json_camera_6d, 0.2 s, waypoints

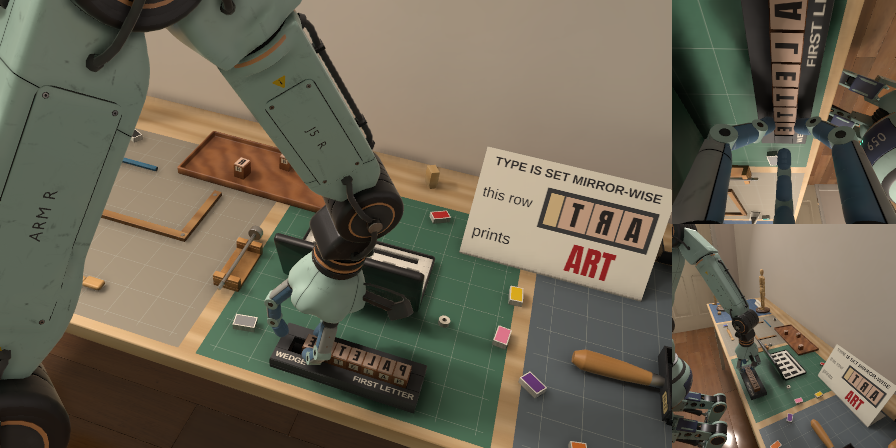R -34 147 842, -24 70 67, -72 33 -60, 34, tips 0 -19 146, 15 12 147, -31 18 147. Base. Camera 694, 7 -76 -64
{"arm": {"position": [-0.034, 0.147, 0.842], "rotation": [0.648, 0.628, -0.432, -0.725, 0.332, -0.603], "gripper": 0.034, "thumb": [0.000, -0.019, 0.146], "index": [0.015, 0.012, 0.147], "middle": [-0.031, 0.018, 0.147]}, "base": [0.000, 0.000, 0.000]}

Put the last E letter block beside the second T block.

{"arm": {"position": [-0.033, 0.148, 0.842], "rotation": [0.647, 0.629, -0.432, -0.726, 0.332, -0.602], "gripper": 0.049, "thumb": [0.000, -0.033, 0.146], "index": [0.026, 0.018, 0.147], "middle": [-0.031, 0.018, 0.147]}, "base": [0.000, 0.000, 0.000]}
